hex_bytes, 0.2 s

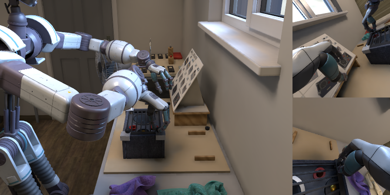R 41 577 1107, 1 99 -11, 84 -7 -53, 14, tips 20 37 153, 33 72 154, 9 72 154. L 93 554 1548, 31 88 -35, -57 47 67, 58, tips 22 -18 153, 34 -97 155, 9 -97 155. Base. Camera 1588, -1 37 93, 100 3 0

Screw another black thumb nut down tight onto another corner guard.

8067F980A81781C822FF47FB7D98077F9812805800800800800800800800800800829800800800800800800800800800800800800
